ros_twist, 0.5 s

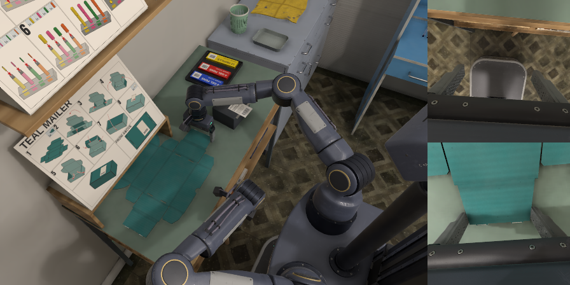R 626 -226 862, 0 0 -100, 100 1 0, 102. L 332 28 880, 17 0 -99, 0 -100 0, 110. Base. Camera 167 392 1928, 30 -47 -83, -87 -49 -4

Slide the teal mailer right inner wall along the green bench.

right_twist: {linear: {x: -0.169, y: 0.012, z: 0.007}, angular: {x: 0.00, y: 0.00, z: 0.00}}
right_gripper: {position: 0.094}
left_twist: {linear: {x: 0.000, y: 0.000, z: 0.000}, angular: {x: 0.00, y: 0.00, z: 0.00}}
left_gripper: {position: 0.110}
cmd_vel: {linear: {x: 0.000, y: 0.000}, angular: {z: 0.000}}
